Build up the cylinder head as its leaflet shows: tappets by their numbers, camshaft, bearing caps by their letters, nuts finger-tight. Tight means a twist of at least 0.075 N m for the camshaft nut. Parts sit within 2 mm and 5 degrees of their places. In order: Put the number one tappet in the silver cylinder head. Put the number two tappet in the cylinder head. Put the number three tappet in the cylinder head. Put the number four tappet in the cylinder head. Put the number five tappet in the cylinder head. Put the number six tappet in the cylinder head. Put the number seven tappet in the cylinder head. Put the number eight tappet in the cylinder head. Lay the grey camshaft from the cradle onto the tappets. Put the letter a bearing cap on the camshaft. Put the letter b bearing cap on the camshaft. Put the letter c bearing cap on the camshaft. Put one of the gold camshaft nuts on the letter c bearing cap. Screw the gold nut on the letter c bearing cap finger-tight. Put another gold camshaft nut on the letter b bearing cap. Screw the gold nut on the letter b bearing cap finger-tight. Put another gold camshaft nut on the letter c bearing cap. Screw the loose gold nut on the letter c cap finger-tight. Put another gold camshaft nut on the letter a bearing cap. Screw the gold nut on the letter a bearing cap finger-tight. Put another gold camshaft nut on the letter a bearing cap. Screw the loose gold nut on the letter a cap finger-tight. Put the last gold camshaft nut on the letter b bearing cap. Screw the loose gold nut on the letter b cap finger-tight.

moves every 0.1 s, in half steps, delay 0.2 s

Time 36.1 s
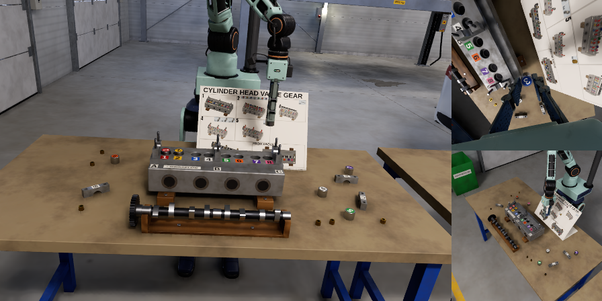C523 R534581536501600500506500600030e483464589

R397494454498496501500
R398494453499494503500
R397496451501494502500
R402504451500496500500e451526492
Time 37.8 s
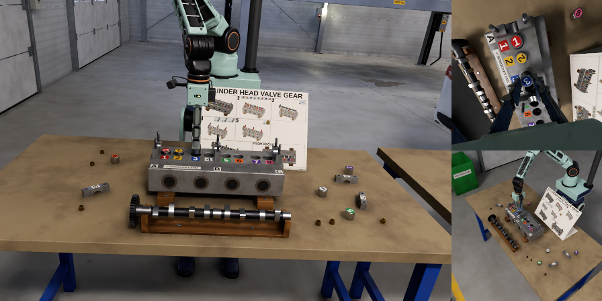C523 R483598509501600499496501600030e457483581

R500502500
R500504500
R502506499
R502510499
R500512500
R498510501
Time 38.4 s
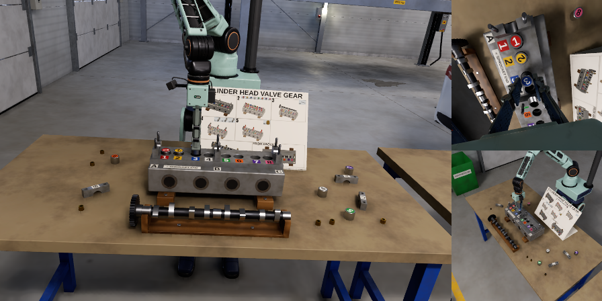C523 R483600509501600499496501600030e457484580

R500510500
R500510500
R500512500
R500512500
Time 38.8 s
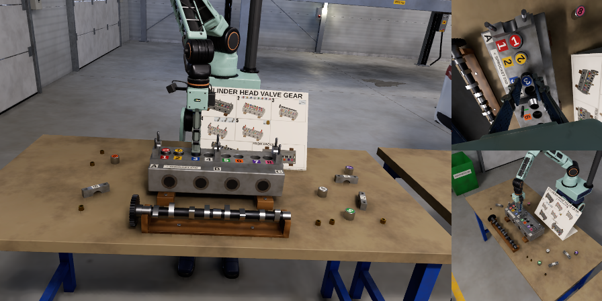C523 R483602509501600499496501600030e457485579

R500512500
R500508500
hold
hold
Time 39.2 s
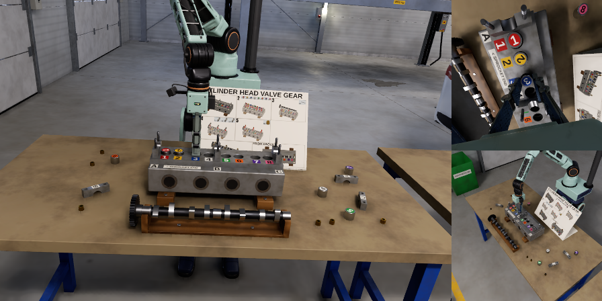C523 R483604509501600499496501600030e457486578

R500500500500500500511
hold
R500498500
hold
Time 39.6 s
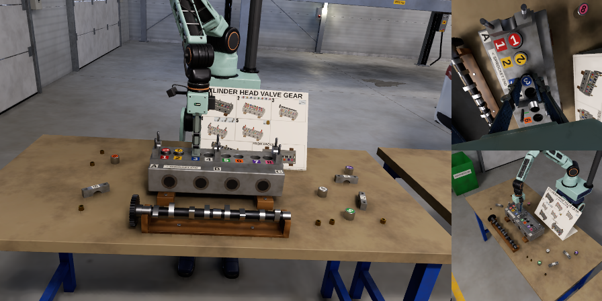C523 R483604509501600499496501600041e457486578

hold
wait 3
R500476500
R504452499500500500507
R529432500e512472518
